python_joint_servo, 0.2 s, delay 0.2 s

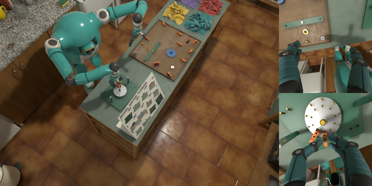R joints 103 35 -67 85 -92 97 -9, 509 -22 82, 0 -3 -100, -18 -98 3, 16, tips 0 -17 146, 12 16 147, -12 16 147. L joints 84 88 -32 116 -69 113 -35, 387 313 229, -1 0 -100, 0 -100 0, 126, tips 0 75 145, 12 -74 147, -12 -74 147. Torso joints 441. Base. Camera 1165 -418 1520, -29 30 -91, 68 74 2
right.servo_j([1.790, 0.619, -1.170, 1.479, -1.605, 1.697, -0.151])
right.gripper.move(0.016)
right.move_thumb(0.000, -0.017, 0.146)
right.move_index(0.012, 0.016, 0.147)
right.move_middle(-0.012, 0.016, 0.147)
left.servo_j([1.460, 1.529, -0.552, 2.022, -1.204, 1.968, -0.605])
left.gripper.move(0.126)
left.move_thumb(0.000, 0.075, 0.145)
left.move_index(0.012, -0.074, 0.147)
left.move_middle(-0.012, -0.074, 0.147)
torso.move(0.441)
base.move(0.000, 0.000, 0.000)

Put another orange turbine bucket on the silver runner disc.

right.servo_j([1.794, 0.781, -1.111, 1.650, -1.531, 1.756, -0.125])
right.gripper.move(0.030)
right.move_thumb(0.000, -0.024, 0.146)
right.move_index(0.012, 0.023, 0.147)
right.move_middle(-0.012, 0.023, 0.147)
left.servo_j([1.268, 1.818, -0.602, 2.094, -1.184, 1.720, -0.786])
left.gripper.move(0.099)
left.move_thumb(0.000, 0.059, 0.146)
left.move_index(0.012, -0.055, 0.147)
left.move_middle(-0.012, -0.055, 0.147)
